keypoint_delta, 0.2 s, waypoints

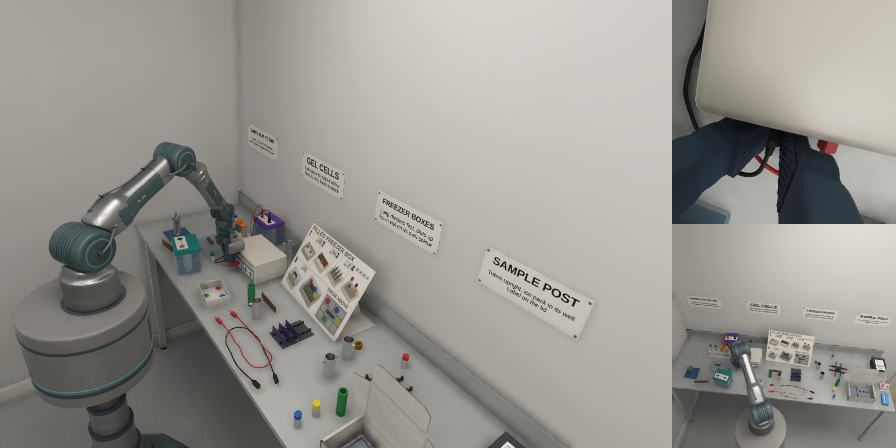R -392 1026 1592, 8 99 6, 60 0 -80, 11. Base. Camera 1920, 4 45 89, 100 -8 0

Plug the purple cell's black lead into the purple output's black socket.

R509499506507501493494501511 B500500500
